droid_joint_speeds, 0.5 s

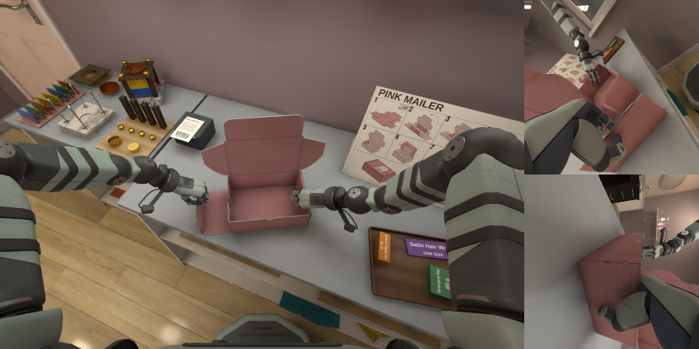R joints 99 21 7 94 -41 6 -129, 511 -128 34, 59 10 -80, -10 99 6, 4, tips 15 32 103, 20 47 104, 4 49 103, -10 49 102. L joints 104 35 22 87 -11 -32 -105, 482 183 60, 1 -9 -100, -8 99 -9, 0, tips 14 -26 91, 17 -38 90, 5 -37 56, -8 -34 50. Torso joints 767. Base. Head 0 54. Camera 122 1 711, 58 0 -81, 0 -100 0

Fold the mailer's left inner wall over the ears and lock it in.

[0.00, 0.00, 0.00, 0.00, 0.00, 0.00, 0.00, 1.00, 0.000, 0.000, 0.000, 0.000, 0.000, 0.000, 0.000, 0.000, 0.000, 0.000, 0.000, 0.000, 0.34, -0.30, -0.05, 0.24, 0.34, 0.21, 0.21, 1.00, 0.000, 0.000, 0.000, 0.000, 0.000, 0.000, 0.000, -0.002, -0.004, 0.000, -0.002, -0.002, 0.000, 0.000, 0.000, 0.000, 0.00, 0.00]
